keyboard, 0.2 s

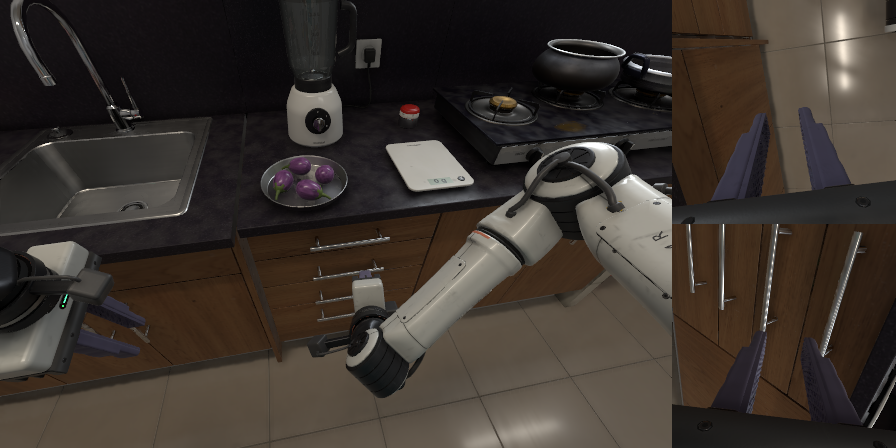R 65 522 337, 5 59 81, -12 -80 59, 36. L -301 408 178, 0 98 21, 17 20 -96, 31. Base. Head -10 45. Camera 1260, 0 71 71, 100 0 0

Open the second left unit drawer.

R> a8 f31 w19 i1 e2
